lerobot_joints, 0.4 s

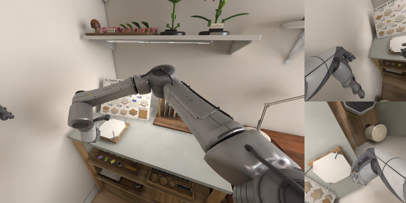R joints 99 29 -90 85 -105 67 105, 668 35 118, 87 -19 -45, -38 33 -86, 15, tips 16 35 134, 26 66 135, 7 66 135, -11 44 67. L joints 96 85 -73 104 -93 72 -137, 602 300 306, 0 0 -100, -100 0 0, 104, tips 9 10 133, 25 -112 135, 6 -113 135, -11 -113 131. Torso joints 685. Base. Head -27 30. Camera 136 -38 558, 77 -39 -51, -45 -89 0
{"right_j1.pos": 98.5, "right_j2.pos": 28.7, "right_j3.pos": -90.0, "right_j4.pos": 85.5, "right_j5.pos": -105.4, "right_j6.pos": 67.0, "right_j7.pos": 104.6, "right_grip.pos": 14, "right_thumb_x.pos": 16.0, "right_thumb_y.pos": 35.0, "right_thumb_z.pos": 133.9, "right_index_x.pos": 25.8, "right_index_y.pos": 65.7, "right_index_z.pos": 135.2, "right_middle_x.pos": 7.2, "right_middle_y.pos": 65.8, "right_middle_z.pos": 134.8, "right_ring_x.pos": -10.7, "right_ring_y.pos": 43.7, "right_ring_z.pos": 66.6, "left_j1.pos": 95.7, "left_j2.pos": 85.1, "left_j3.pos": -73.3, "left_j4.pos": 103.8, "left_j5.pos": -93.4, "left_j6.pos": 71.9, "left_j7.pos": -136.9, "left_grip.pos": 100, "left_thumb_x.pos": 8.8, "left_thumb_y.pos": 9.9, "left_thumb_z.pos": 133.1, "left_index_x.pos": 24.9, "left_index_y.pos": -112.5, "left_index_z.pos": 134.8, "left_middle_x.pos": 6.5, "left_middle_y.pos": -112.6, "left_middle_z.pos": 135.3, "left_ring_x.pos": -11.4, "left_ring_y.pos": -113.3, "left_ring_z.pos": 131.3, "t1.pos": 684.5, "forward.pos": 0.0, "left.pos": 0.0, "turn_left.pos": 0.0, "pan.pos": -26.7, "tilt.pos": 30.2}

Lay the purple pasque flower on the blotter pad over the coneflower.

{"right_j1.pos": 99.3, "right_j2.pos": 28.9, "right_j3.pos": -89.5, "right_j4.pos": 85.5, "right_j5.pos": -104.6, "right_j6.pos": 67.8, "right_j7.pos": 104.2, "right_grip.pos": 15, "right_thumb_x.pos": 16.1, "right_thumb_y.pos": 34.8, "right_thumb_z.pos": 133.8, "right_index_x.pos": 25.8, "right_index_y.pos": 66.2, "right_index_z.pos": 135.2, "right_middle_x.pos": 7.2, "right_middle_y.pos": 66.9, "right_middle_z.pos": 134.8, "right_ring_x.pos": -10.7, "right_ring_y.pos": 43.4, "right_ring_z.pos": 71.1, "left_j1.pos": 95.7, "left_j2.pos": 85.1, "left_j3.pos": -73.3, "left_j4.pos": 103.8, "left_j5.pos": -93.4, "left_j6.pos": 71.9, "left_j7.pos": -136.9, "left_grip.pos": 100, "left_thumb_x.pos": 8.8, "left_thumb_y.pos": 9.9, "left_thumb_z.pos": 133.1, "left_index_x.pos": 24.9, "left_index_y.pos": -112.5, "left_index_z.pos": 134.8, "left_middle_x.pos": 6.5, "left_middle_y.pos": -112.6, "left_middle_z.pos": 135.3, "left_ring_x.pos": -11.4, "left_ring_y.pos": -113.3, "left_ring_z.pos": 131.3, "t1.pos": 684.5, "forward.pos": 0.0, "left.pos": 0.0, "turn_left.pos": 0.0, "pan.pos": -26.7, "tilt.pos": 30.2}
